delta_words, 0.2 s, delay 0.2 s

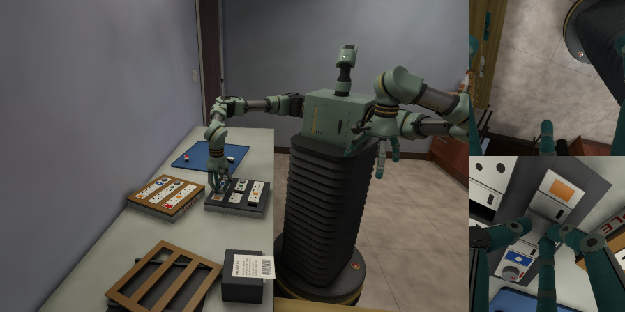R -76 583 929, 0 100 0, -97 0 25, 13, tips 0 -27 147, 7 4 147, -8 4 147. L 428 363 715, 0 100 0, -70 0 72, 142, tips 0 82 147, 71 -41 147, -71 -41 147. Base. Camera 658, -1 43 90, 100 1 0

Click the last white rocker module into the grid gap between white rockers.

R down 9 close 2t500502500i499500500m501500500 L right 0 B500500500
